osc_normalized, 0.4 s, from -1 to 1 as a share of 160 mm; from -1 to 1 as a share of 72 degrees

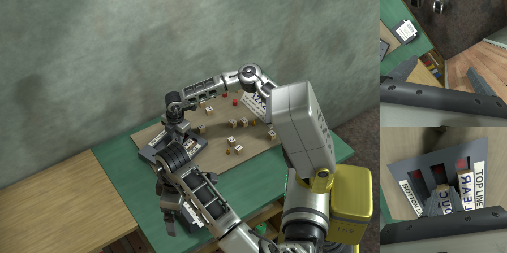R 538 -323 52, 0 0 -100, -89 46 0, 25. L 371 233 448, 0 0 -100, 0 100 0, 110. Base. Camera 160 836 1453, 18 -65 -74, -97 -23 -4

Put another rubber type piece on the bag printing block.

[0.000, 0.000, 0.000, 0.000, 0.000, 0.000, 0.28, 0.000, 0.000, 0.000, 0.000, 0.000, 0.000, -1.00, 0.000, 0.000, 0.000]
